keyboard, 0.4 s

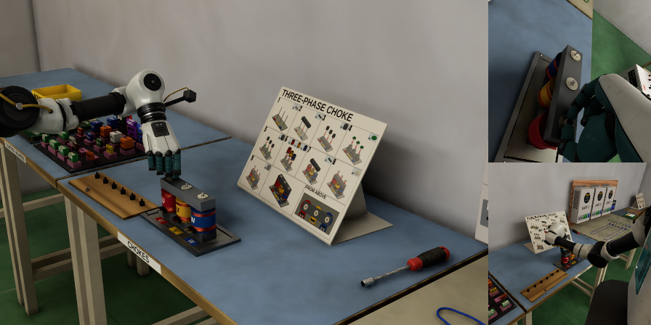R -177 562 1378, 1 100 0, 40 0 -92, 1, tips 17 34 107, 19 56 107, 6 44 68, -10 41 61, -22 40 55. Base. Camera 663, 0 35 94, 100 1 0

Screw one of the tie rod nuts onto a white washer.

> a1 w2 e23 x1
